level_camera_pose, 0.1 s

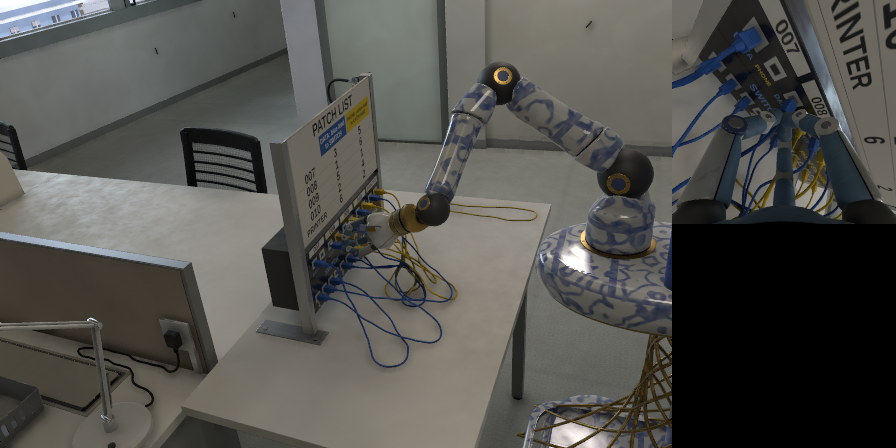R -62 755 1302, -80 47 37, 15 -44 89, 0, tips 0 -10 146, 3 1 142, -7 5 145. Base. Camera 938, -6 47 88, 99 12 0
R484689575420547537515456589000t500500500i500500500m500500500 B500500500

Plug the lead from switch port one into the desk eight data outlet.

R483689576420547536514456589000t500504499i500500501m504497498
